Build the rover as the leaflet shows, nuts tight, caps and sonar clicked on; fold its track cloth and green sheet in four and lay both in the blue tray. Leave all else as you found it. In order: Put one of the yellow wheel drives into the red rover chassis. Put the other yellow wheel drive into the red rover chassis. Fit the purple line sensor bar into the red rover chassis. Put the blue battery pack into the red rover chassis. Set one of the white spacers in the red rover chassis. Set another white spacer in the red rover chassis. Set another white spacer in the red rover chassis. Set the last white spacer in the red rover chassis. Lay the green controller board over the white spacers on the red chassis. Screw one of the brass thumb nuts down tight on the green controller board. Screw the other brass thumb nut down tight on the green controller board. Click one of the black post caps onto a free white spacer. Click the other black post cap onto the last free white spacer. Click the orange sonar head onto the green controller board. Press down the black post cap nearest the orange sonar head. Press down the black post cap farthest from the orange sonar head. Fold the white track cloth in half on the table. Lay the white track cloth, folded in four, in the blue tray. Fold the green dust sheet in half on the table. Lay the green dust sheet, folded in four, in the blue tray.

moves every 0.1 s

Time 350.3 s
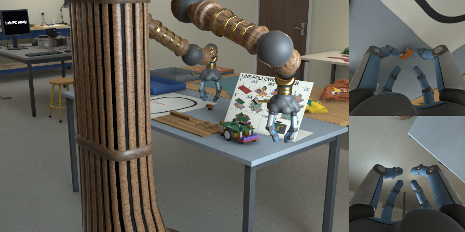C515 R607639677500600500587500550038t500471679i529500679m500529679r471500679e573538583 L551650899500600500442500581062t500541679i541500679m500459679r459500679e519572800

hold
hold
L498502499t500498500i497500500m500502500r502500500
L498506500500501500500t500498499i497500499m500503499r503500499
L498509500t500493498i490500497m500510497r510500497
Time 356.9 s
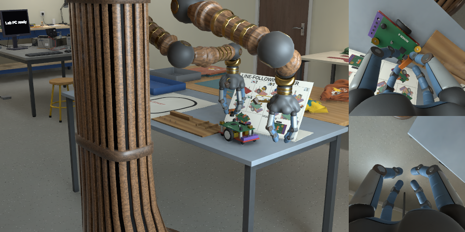C515 R607639677500600500587500550038t500471679i529500679m500529679r471500679e574539584 L568636771499600501411500455041t500524684i538500679m499462684r463500678e504557691

L520504461499492499500
L516504469499494499500
L511503478500496500500
L504501489
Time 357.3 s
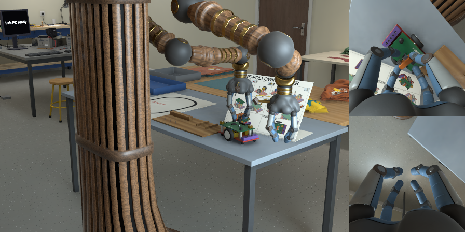C515 R607639677500600500587500550038t500471679i529500679m500529679r471500679e574539584 L575637758499600500415499448041t500524684i538500679m499462684r463500678e501554686

hold
hold
L499499500
hold
L499499500500500499500
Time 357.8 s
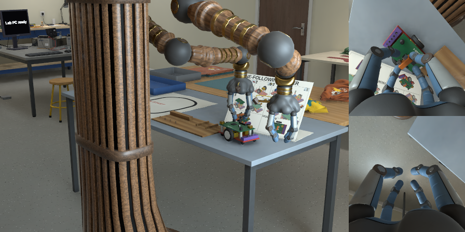C515 R607639677500600500587500550038t500471679i529500679m500529679r471500679e574539584 L575637758499600500415500448041t500524684i538500679m499462684r463500678e501553686

hold
hold
L498502501
L498504501501500501500
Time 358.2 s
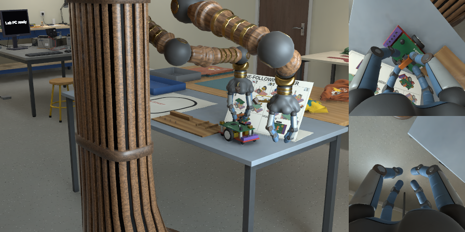C515 R607639677500600500587500550038t500471679i529500679m500529679r471500679e574539584 L575638758500600500415500448041t500524684i538500679m499462684r463500678e501554686

L499505501
L499505500
L498505500501500500500
L498505501501500501500
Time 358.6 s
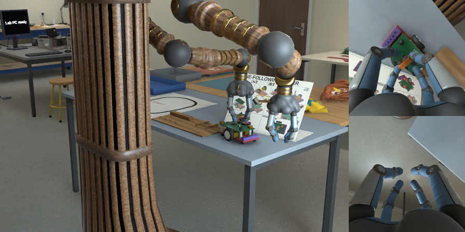C515 R607639677500600500587500550038t500471679i529500679m500529679r471500679e574539584 L575640758499600502415500448041t500524684i538500679m499462684r463500678e500555687

L498504501
L499502500
hold
hold
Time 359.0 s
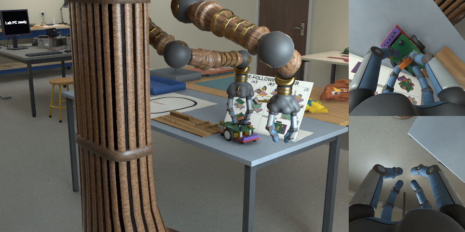C515 R607639677500600500587500550038t500471679i529500679m500529679r471500679e574539584 L575642759498600502415499448041t500524684i538500679m499462684r463500678e500556687

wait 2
L498500500
hold
L499501501
L499501501
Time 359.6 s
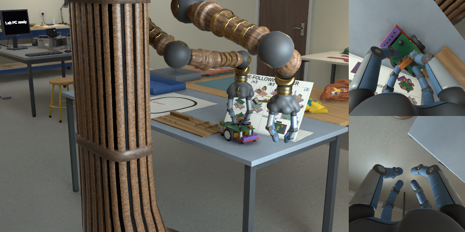C515 R607639677500600500587500550038t500471679i529500679m500529679r471500679e574539584 L575642759498600502415499448041t500524684i538500679m499462684r463500678e500556687

L499501500
L499501500
L498502500
hold
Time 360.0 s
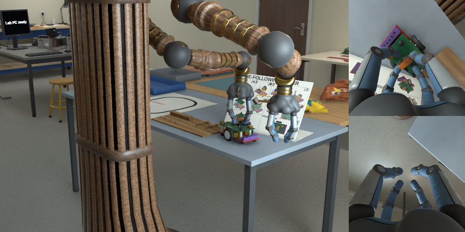C515 R607639677500600500587500550038t500471679i529500679m500529679r471500679e574539584 L575643759498600502415499448041t500523684i538500679m499462684r463500678e500557687

hold
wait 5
L499501500
L499502500
hold
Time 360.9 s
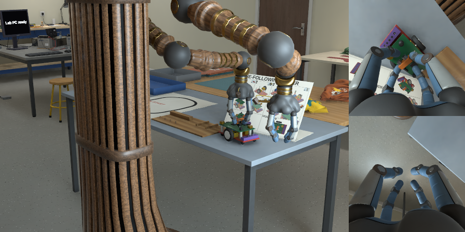C515 R607639677500600500587500550038t500471679i529500679m500529679r471500679e574539584 L575643759498600502415499448041t500523684i538500679m499462684r463500678e500557688

L499502500
hold
hold
hold
hold
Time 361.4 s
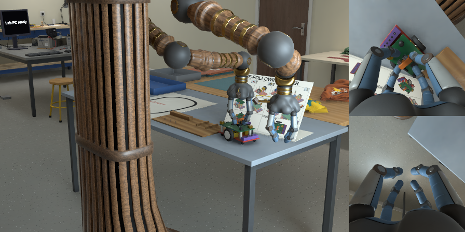C515 R607639677500600500587500550038t500471679i529500679m500529679r471500679e574539584 L575643758498600502415499448041t500523684i538500679m499463684r463500678e500557688

hold
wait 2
L498501501
hold
L498501501
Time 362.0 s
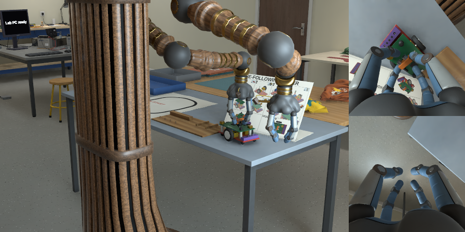C515 R607639677500600500587500550038t500471679i529500679m500529679r471500679e574539584 L575643759498600502415499448041t500523684i538500679m499462684r463500678e500557688

L497501501
L498502501
L498502501
L498503501
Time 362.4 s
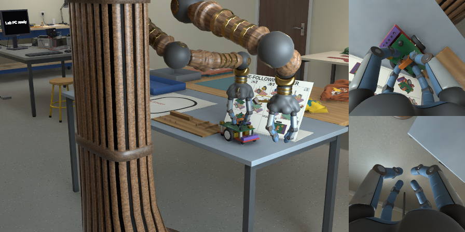C515 R607639677500600500587500550038t500471679i529500679m500529679r471500679e574539584 L575644759498600502415499448041t500523684i538500679m499462684r463500678e500557688

hold
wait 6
L498503500
L498504500
hold
